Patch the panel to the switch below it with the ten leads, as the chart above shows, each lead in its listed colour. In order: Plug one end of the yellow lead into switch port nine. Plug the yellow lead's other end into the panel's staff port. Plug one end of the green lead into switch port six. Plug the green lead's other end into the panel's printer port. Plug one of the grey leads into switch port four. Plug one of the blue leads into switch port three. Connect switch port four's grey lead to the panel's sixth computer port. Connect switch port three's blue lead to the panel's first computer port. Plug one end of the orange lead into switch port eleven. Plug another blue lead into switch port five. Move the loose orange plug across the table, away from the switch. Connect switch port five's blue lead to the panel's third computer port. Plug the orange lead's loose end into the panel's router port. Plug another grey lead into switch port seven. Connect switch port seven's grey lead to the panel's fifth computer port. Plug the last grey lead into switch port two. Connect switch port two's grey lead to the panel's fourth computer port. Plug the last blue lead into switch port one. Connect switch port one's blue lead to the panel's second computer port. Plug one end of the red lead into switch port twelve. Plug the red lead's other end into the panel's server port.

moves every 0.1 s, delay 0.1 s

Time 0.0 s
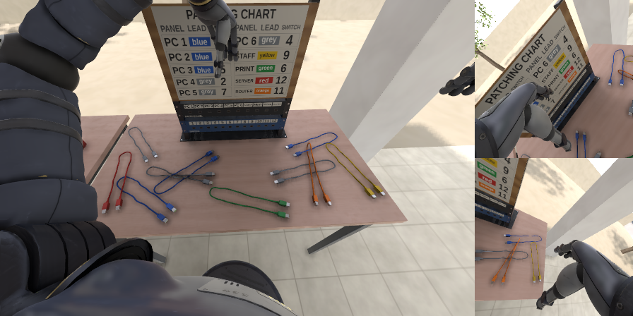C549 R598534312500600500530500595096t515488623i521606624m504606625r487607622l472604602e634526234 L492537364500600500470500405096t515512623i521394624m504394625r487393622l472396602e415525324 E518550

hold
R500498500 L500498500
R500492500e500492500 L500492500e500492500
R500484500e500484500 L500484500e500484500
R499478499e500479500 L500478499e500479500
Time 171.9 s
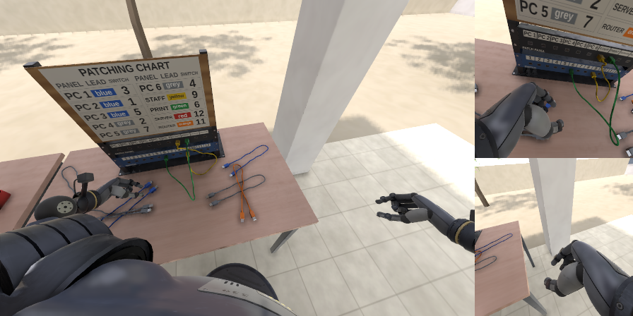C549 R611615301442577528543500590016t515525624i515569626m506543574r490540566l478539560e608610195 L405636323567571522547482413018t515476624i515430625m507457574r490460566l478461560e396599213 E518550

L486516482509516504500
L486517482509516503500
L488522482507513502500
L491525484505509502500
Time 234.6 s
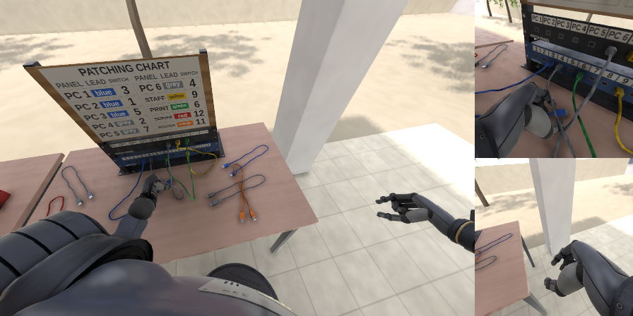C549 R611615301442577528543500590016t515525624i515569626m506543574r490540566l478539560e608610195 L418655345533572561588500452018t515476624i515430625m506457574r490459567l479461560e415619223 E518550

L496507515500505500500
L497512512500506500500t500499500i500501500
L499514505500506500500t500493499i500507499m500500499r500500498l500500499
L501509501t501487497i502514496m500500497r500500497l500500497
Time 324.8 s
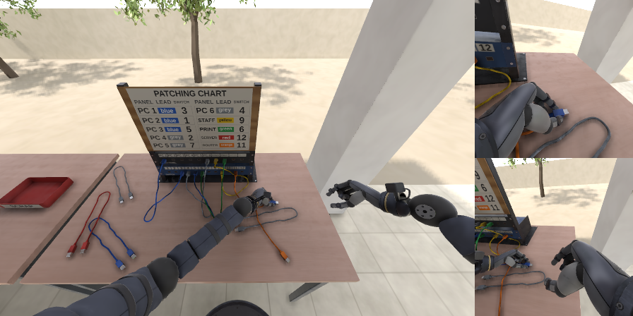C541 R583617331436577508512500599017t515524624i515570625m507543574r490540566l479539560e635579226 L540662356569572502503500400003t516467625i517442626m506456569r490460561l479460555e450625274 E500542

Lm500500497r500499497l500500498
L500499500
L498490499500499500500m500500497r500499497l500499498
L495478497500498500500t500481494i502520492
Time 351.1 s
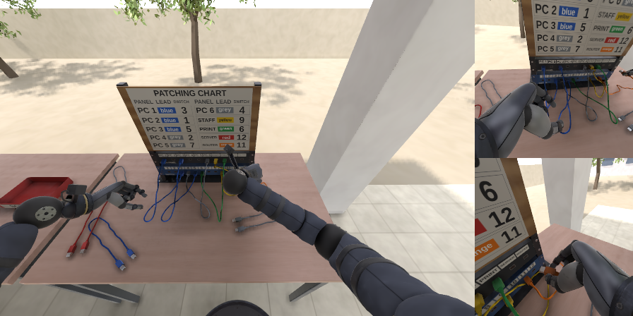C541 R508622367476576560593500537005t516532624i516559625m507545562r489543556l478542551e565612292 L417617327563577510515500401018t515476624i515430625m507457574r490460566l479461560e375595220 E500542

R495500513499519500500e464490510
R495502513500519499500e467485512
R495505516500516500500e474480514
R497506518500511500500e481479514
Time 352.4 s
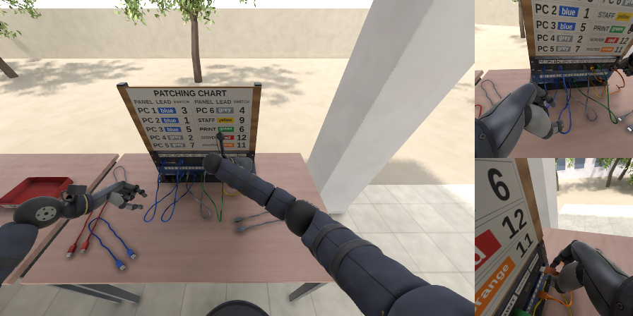C541 R506624380499576565600500502005t516532624i516559625m507545562r489543556l478542551e544598303 L417617327564577510515500401018t515476624i515430625m507457574r490460566l479461560e375595220 E500542

hold
R500499500
R500499502e501495504
R499499504e501492506
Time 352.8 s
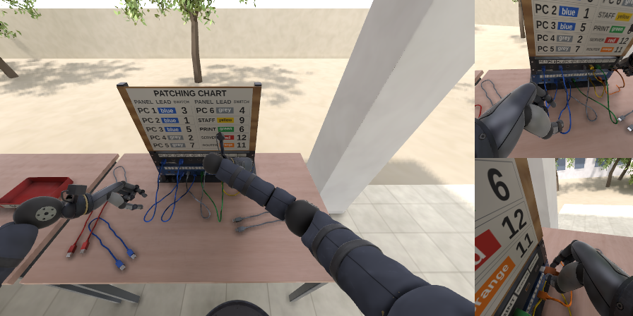C541 R506624380499576564600500502004t516533624i516559625m507545562r489543556l478542551e544598303 L417617327564577510515500401018t515476624i515430625m507457574r490460566l479461560e375595220 E500542

R500499506e500492505
R500499507e499492505
R499499507e499491505
R499499506e498492504
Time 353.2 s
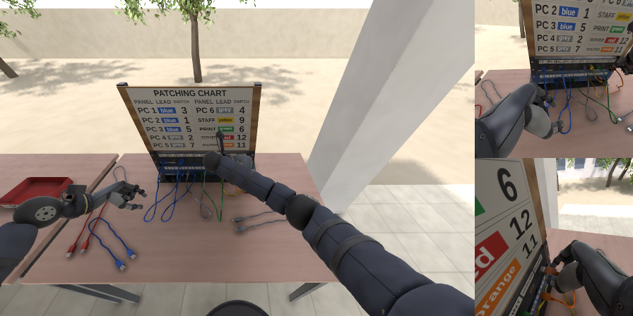C541 R505624383499576564600500502004t516533624i516559625m507545562r489543556l478542551e544595305 L417617327564577510515500401018t515476624i515430625m507457574r490460566l479461560e375595220 E500542

R499499506i502491497e498493503
Rt501510497i502489496e499495503
R500500503t501512497i502487496
Rt502514496i502485495
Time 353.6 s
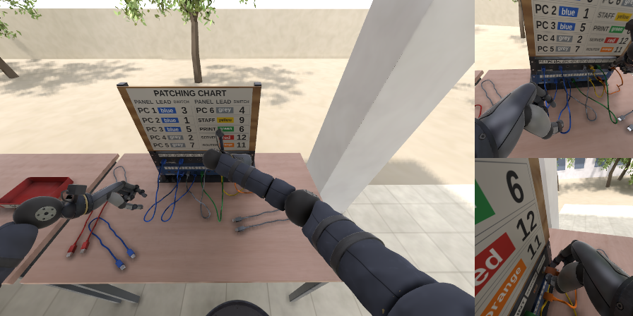C541 R505623385499576564600500501004t515533624i516559625m507545562r489543556l478542551e544592307 L417617327564577510515500401018t515476624i515430625m507457574r490460566l479461560e375595220 E500542

Rt503515495i503484494
Rt503517494i503481492
Rt502513496i502486495
R500500501t501504499i501495499
R500500500t500499500i500501500e502497502
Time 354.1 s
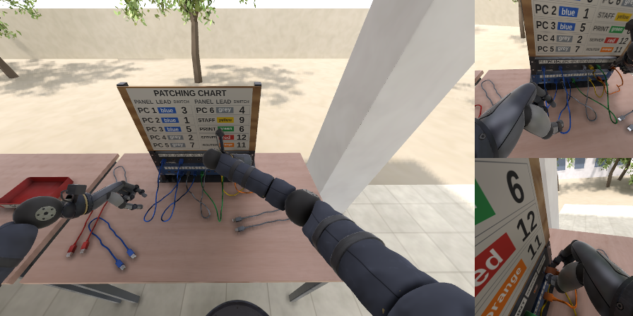C541 R505623385499577564600500501003t515534624i516559625m507545562r489543556l478542551e544592307 L417617327564577510515500401018t515476624i515430625m507457574r490460566l479461560e375595220 E500542

Rt500498500i500502500e502495503
R500501499t500498500i500502500
R500502491e508499501
R501504483501500500500e513500502
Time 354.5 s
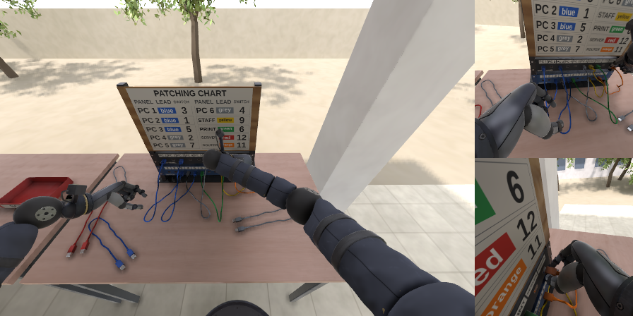C541 R505624384499576565600500502007t515531624i516562625m507545562r489543556l478542551e545591307 L417617327564577510515500401018t515476624i515430625m507457574r490460566l479461560e375595220 E500542

R501502487e510500501
R501501495m500500502r500499502l500499501
R501500499500500500500i500501500m500497504r501497503l500499503
R500501500t500499500m500499505r500498506l500499503
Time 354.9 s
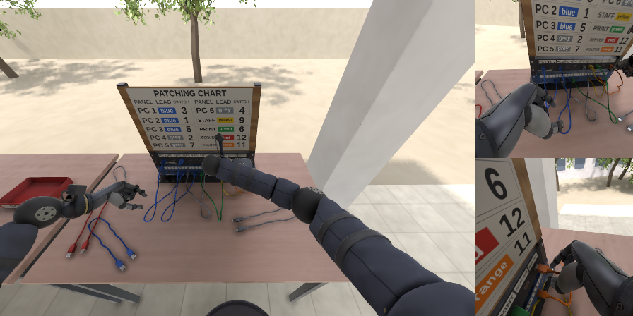C541 R505625379499576565600500502008t515531624i516562625m507545562r490542556l478542551e548591308 L417617327564577510515500401018t515476624i515430625m507457574r490460566l479461560e375595220 E500542

Rt500503500i500496500m499499510r500499509l501498507
Rt500504500r500500507
R500499501i500495500e501496502
Rt500504500i501495500e501495503
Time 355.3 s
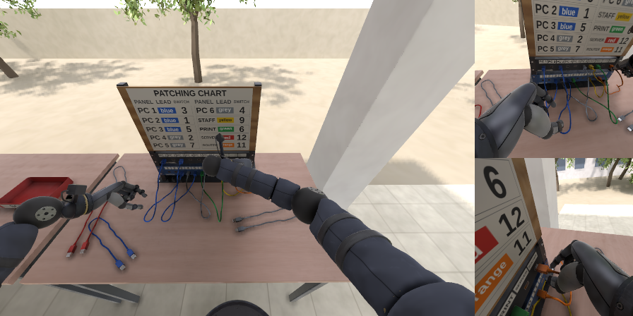C541 R505625379499576565600500502004t515533624i516560626m506543572r490540565l479539558e548591308 L417617327564577510515500401018t515476624i515430625m507457574r490460566l479461560e375595220 E500542

Ri501495500m500500501l500500501
Rt500503500i500499500
Rt500500499i500498499
Rt501509497i502489496m500500499r500500499l500500499
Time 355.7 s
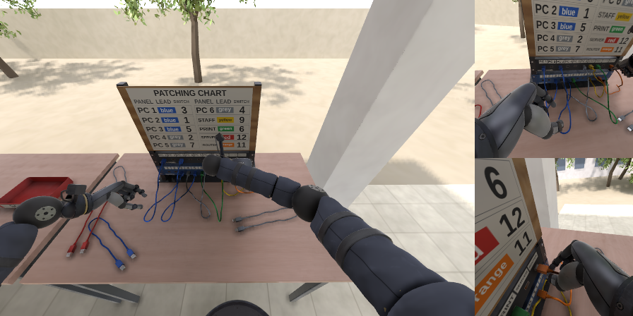C541 R505624380499576565600500502000t515535624i516557626m506543574r490540566l479539560e549589309 L417617327564577510515500401018t515476624i515430625m507457574r490460566l479461560e375595220 E500542

Rt502518493i504480492m500500497r500500497l501500497
Rt503524490i505475488
Rm500500497r500500497l501501497
Rm500500497r500500497l501501497
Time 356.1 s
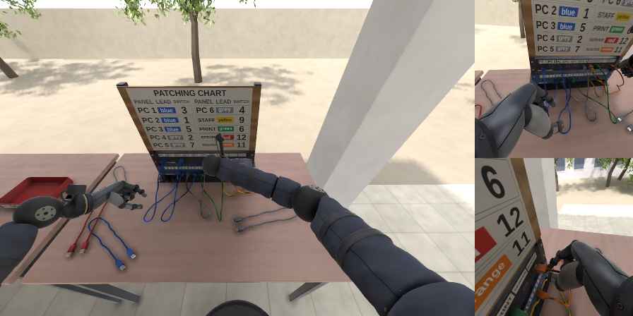C541 R506625379499576565600500501000t517538623i522554625m506544572r490540564l479539557e549590309 L417617327563577510515500401018t515476624i515430625m507457574r490460566l479461560e375595220 E500542

Rt503518493i503479491m500500497e501496502
Rt503516494i503482492m500500497r500500497l500500498
Rt503514495i503483493m500500497r500500497l500500498e501494503
Rt503517494i502481492m500500497l500500498
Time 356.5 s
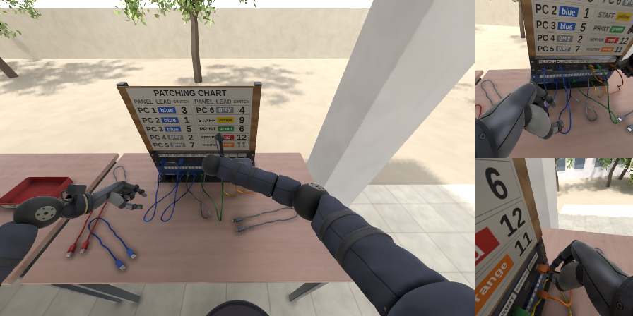C541 R505624380499576565600500502000t514538623i518555626m506544568r490540561l479540554e549588309 L417617327564577510515500401018t515476624i515430625m507457574r490460566l479461560e375595220 E500542

Rt501519492i499479490m500500497r500501498l500501498e500493503
R499501503t503518494i504481492m500500497r500501498
R500500506t503515495i503484493l500501499
R499499510t504517494i504481492m500501498r499501499l500501499
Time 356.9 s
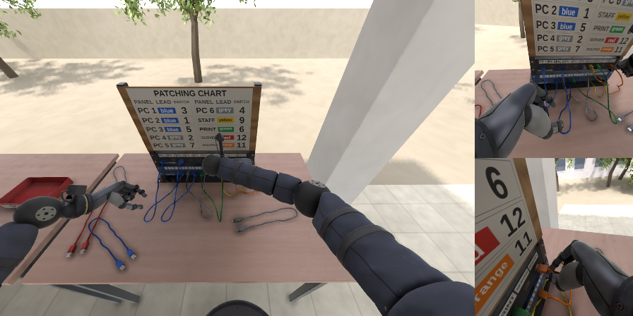C541 R505625380499576565600500502000t513538623i516554625m506544565r490541558l479541552e549586310 L417617327564577510515500401018t515476624i515430625m507457574r490460566l479461560e375595220 E500542

R498500514t504520492i504478490
R498501515t505522491i505476489r500501499
R498500515t505523490i505474488r500502499
hold
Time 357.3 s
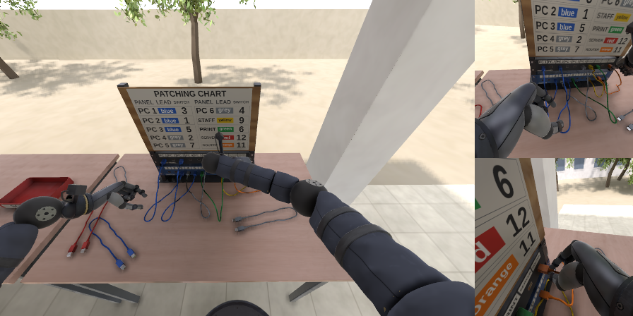C541 R505625383500576565600500501000t512539623i516555626m506545563r490541557l478542551e546586311 L417617327563577510515500401018t515476624i515430625m507457574r490460566l479461560e375595221 E500542

hold
hold
R500500506t506519492i505477489m500500501r500500501
R501500498t505506497i502491495m500498503r500498503l501498502
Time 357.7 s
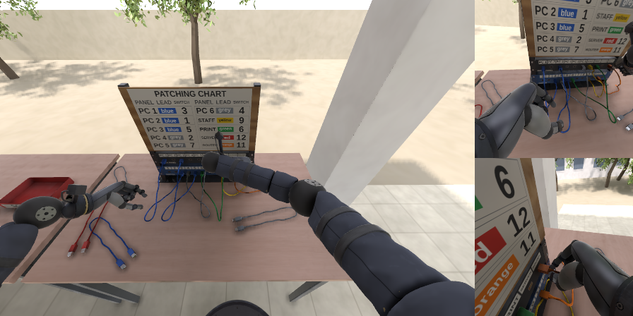C541 R504625383500576564600500501000t512539623i516555626m506545563r490543556l478542551e546586312 L417617327563577510515501401018t515476624i515430625m507457574r490460566l479461560e375595222 E500542

R500497496t503491501i499508499m500500506r500499505l501498505
R500492493t502486501i499514500m500499506r500498505l501498507
R500481485500495500500t502485501i499515500r500499504l500499506e518495503
R504473477500489500500t500491501i499510501m500500502r500500502e532493505
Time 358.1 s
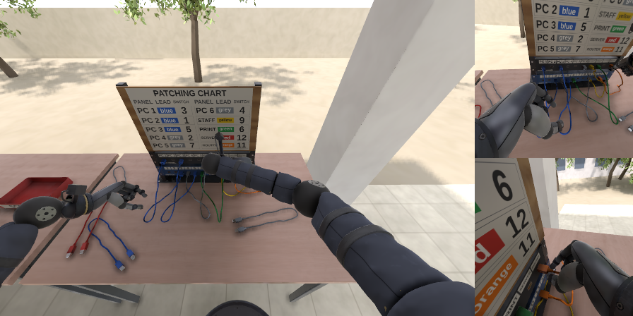C541 R505623379499576565600500502005t515533624i516561625m506544568r490541561l479539556e549586309 L417617327564577510515500401018t515476624i515430625m507457574r490460566l479461560e375595219 E500542

R513471473500485500500i500503500m500500502r500500502e545493503
R523475471499483500500i500499500m500500502r500500502l500500501 L502500501
R534487474499481500500t500501500m500500502r500500502
R542499477499482499500m500500502r500500502
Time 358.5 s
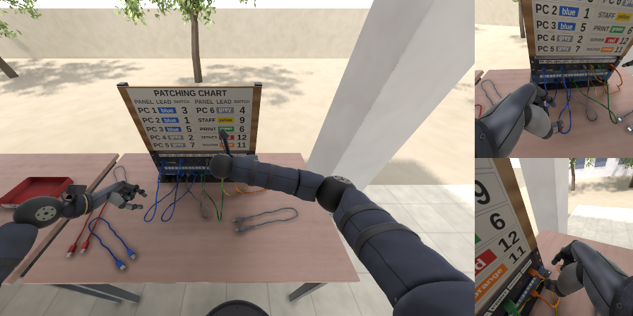C541 R509611369485576564597500522018t515523625i515570625m506543571r490541564l479539559e567583311 L417617327564577510515500401018t515476624i515430625m507457574r490460566l479461560e375595220 E500542

R542505480499486499500m500500502e561497480
R535504484499490500500m500500502 L499499499
R520502492
hold
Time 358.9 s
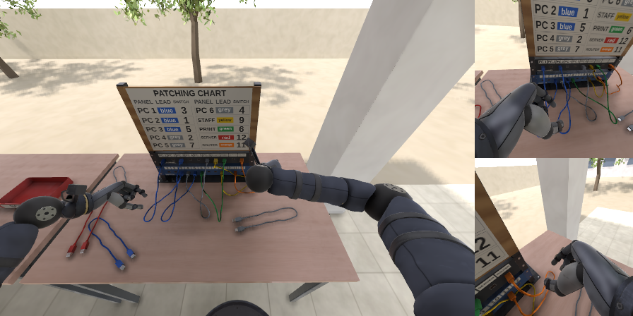C541 R525612360472576558590500543017t515524624i515570625m506543573r490541566l478539560e592582304 L416617327563577510515500401018t515476624i515430625m507457574r490460566l479461560e375595220 E500542

R499501500
hold
L501500500
hold
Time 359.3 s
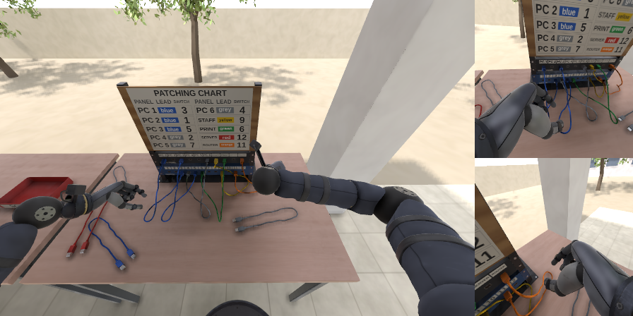C541 R527612359472577558590500544017t515524624i515570625m506543574r490541566l478539560e595582302 L417617327564577510515500401018t515476624i515430625m507457574r490460566l479461560e376595220 E500542

R501500500
R501500500
hold
hold
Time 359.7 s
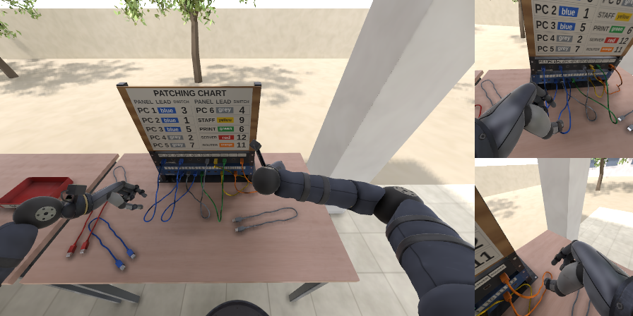C541 R527612360472577558590500544017t515524624i515570625m506543574r490541566l478539560e595582302 L417617327564577510515500401018t515476624i515430625m507457574r490460566l479461560e375595220 E500542

hold
B499500502
B497500508
B495500517
R500499499 B492500526
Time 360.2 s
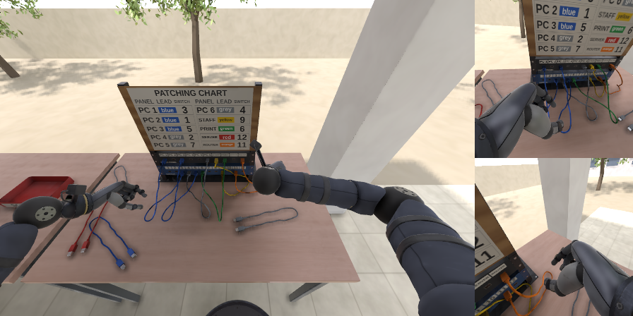C541 R527612359472577558590500544017t515524624i515570625m506543574r490541566l478539560e595582302 L417617327563577510515500401018t515476624i515430625m507457574r490460566l479461560e375595220 E500542

R499499499 L499500498 B489500535
B486499544
R499499499500499500500 B484499551
L499499499 B482499557
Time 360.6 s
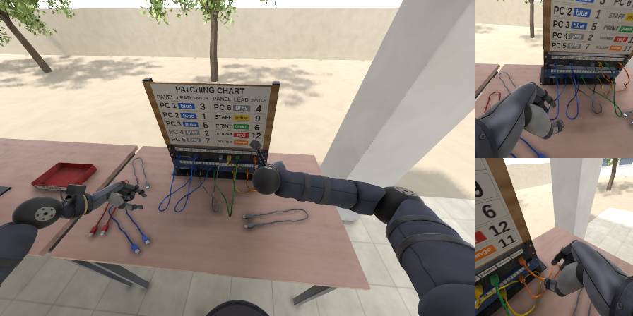C541 R527612359472577558590500544017t515524624i515570625m506543574r490541566l478539560e595582302 L416617327563577510515500401018t515476624i515430625m507457574r490460566l479461560e375595219 E500542

B480499562
R500500500 L500500499 B478499569
B477498573
R499499499 B476498577
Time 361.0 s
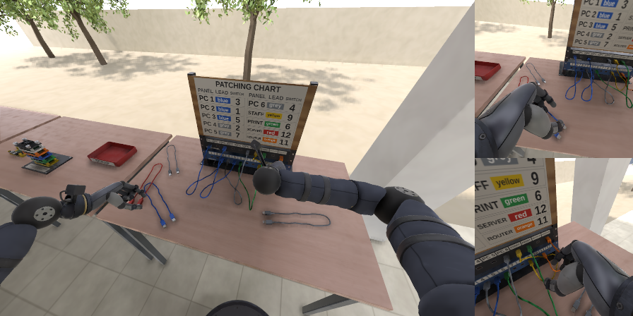C541 R527612360471577557590500545017t515524624i515570625m506543574r490541566l478539560e595582302 L416617326563577510515500401018t515476624i515430625m507457574r490460566l479461560e375595219 E500542

B475498578
B475498579
B475498580
B474498580
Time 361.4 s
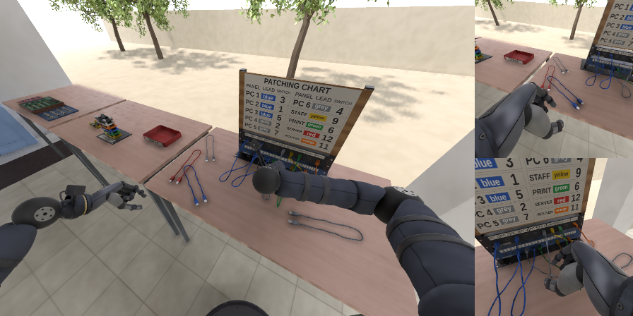C541 R527612360471577557590500545017t515524624i515570625m506543574r490541566l478539560e595582302 L416617326564577510515500401018t515476624i515430625m507457574r490460566l479461560e376595220 E500542

B475498579
L500499499 B476498577
B477498573
B478498567
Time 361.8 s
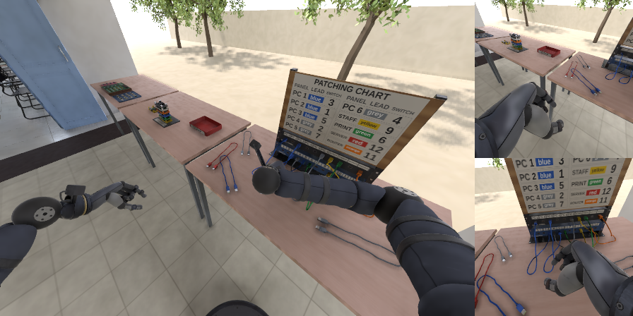C541 R527612360471577557590500545017t515524624i515570625m506543574r490541566l478539560e595582303 L416617327564577510515500401018t515476624i515430625m507457574r490460566l479461560e376595220 E500542

B480498562
B482498556
L501500501 B484499550
B486499542
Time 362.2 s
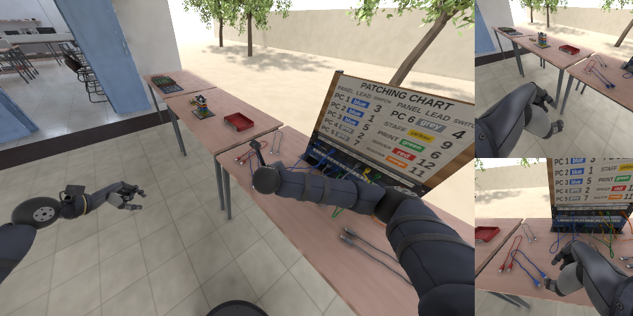C541 R527612360471577557590500544017t515524624i515570625m506543574r490541566l478539560e595582303 L416617326564577510515500401018t515476624i515430625m507457574r490460566l479461560e376595220 E500542

R502501500 B489499535
L501500501 B492499527
B495499518
R501500501 B497499510
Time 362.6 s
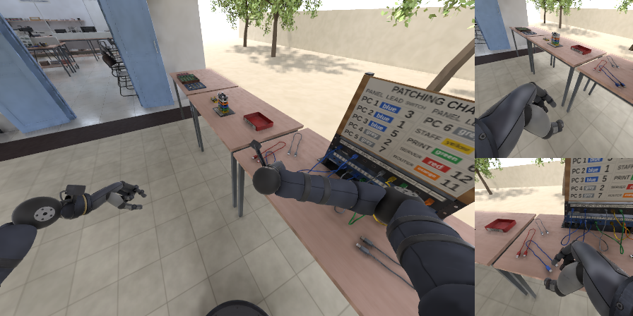C541 R527612360471577558590500544017t515524624i515570625m506543574r490541566l478539560e595583303 L416617327564577510515500401018t515476624i515430625m507457574r490460566l479461560e376595220 E500542

R502500501 L502500501 B502499504
B509499503
B518499506
B527500510
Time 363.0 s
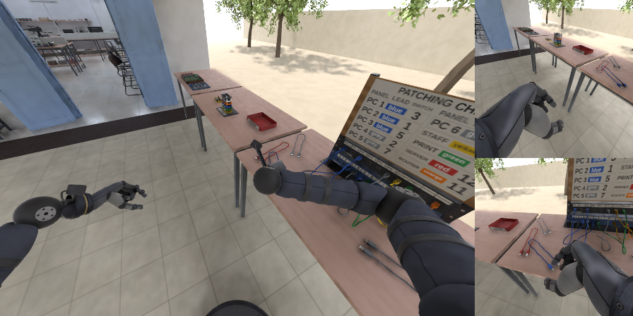C541 R528612360471577558590500544017t515524624i515570625m506543574r490541566l478539560e596582303 L417617327564577510515500401018t515476624i515430625m507457574r490460566l479461560e375595221 E500542

L499502503 B536500514
B544500516
B550501516
B556501518
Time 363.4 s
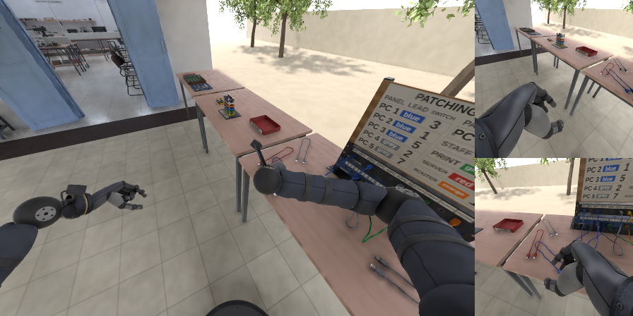C541 R528612360471577558590500545017t515524624i515570625m506543574r490541566l478539560e596582303 L417617327563577510515500401018t515476624i515430625m507457574r490460566l479461560e375595220 E500542

B561501518
B565501518
B567502520
R499500501 B569502520
